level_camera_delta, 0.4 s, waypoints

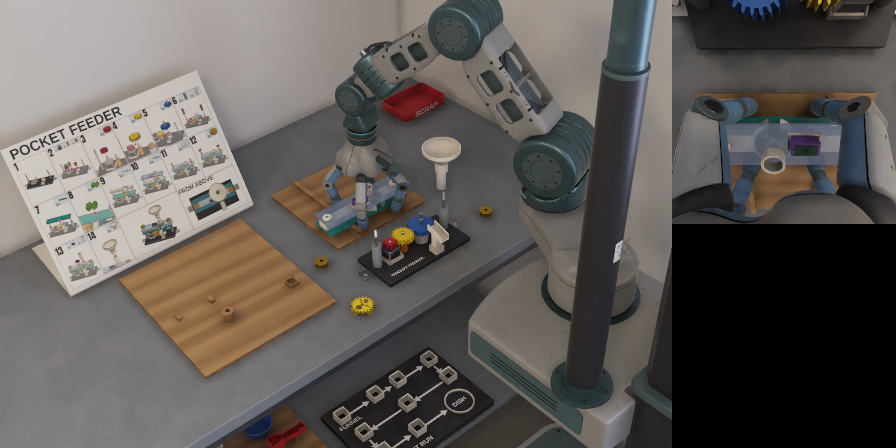R -22 1121 1470, 0 100 0, -99 0 14, 98, tips 0 -59 158, 58 0 158, 0 58 158, -58 0 157. Base. Camera 1148, -5 62 78, 100 8 0

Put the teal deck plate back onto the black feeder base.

R500500500500500500473t500512500i487500500m500486500r514500500
